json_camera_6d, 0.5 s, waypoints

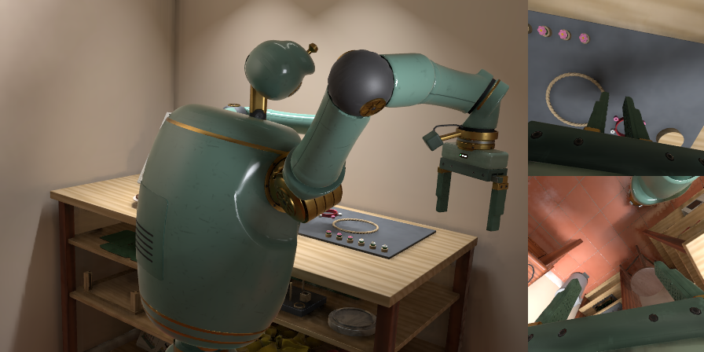R 359 68 1078, -5 97 22, -47 -22 86, 110. L 183 56 1859, -6 98 21, -75 -18 63, 22. Base. Camera 565, 5 -97 -22
{"right": {"position": [0.359, 0.068, 1.078], "rotation": [-0.884, 0.063, -0.464, -0.465, -0.217, 0.858], "gripper": 0.110}, "left": {"position": [0.183, 0.056, 1.859], "rotation": [-0.655, 0.120, -0.746, -0.753, -0.184, 0.631], "gripper": 0.022}, "base": [0.000, 0.000, 0.000]}

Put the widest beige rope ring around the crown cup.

{"right": {"position": [0.360, 0.068, 1.078], "rotation": [-0.884, 0.062, -0.464, -0.465, -0.218, 0.858], "gripper": 0.110}, "left": {"position": [0.321, 0.089, 1.827], "rotation": [-0.655, 0.130, -0.744, -0.754, -0.180, 0.632], "gripper": 0.022}, "base": [0.000, 0.000, 0.000]}
